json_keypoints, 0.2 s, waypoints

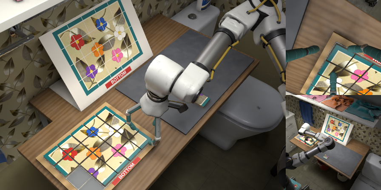R 502 -97 57, 16 -2 -99, 14 99 1, 69, tips 0 -41 199, 35 21 199, -36 20 199. Base. Camera 204 388 859, 36 -56 -74, -84 -55 1
{"arm": {"points": [482.1, -94.9, 175.2, 495.5, -140.7, 56.4, 508.2, -52.9, 57.2], "thumb": [0.0, -40.8, 199.2], "index": [35.0, 20.6, 199.4], "middle": [-35.5, 20.2, 199.3]}, "base": [0.0, 0.0, 0.000]}

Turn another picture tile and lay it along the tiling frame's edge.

{"arm": {"points": [462.1, -158.4, 182.0, 477.2, -204.5, 63.6, 488.7, -116.4, 64.1], "thumb": [0.0, -40.0, 199.0], "index": [34.8, 20.7, 199.5], "middle": [-35.2, 20.6, 199.3]}, "base": [-0.2, 0.0, 0.001]}
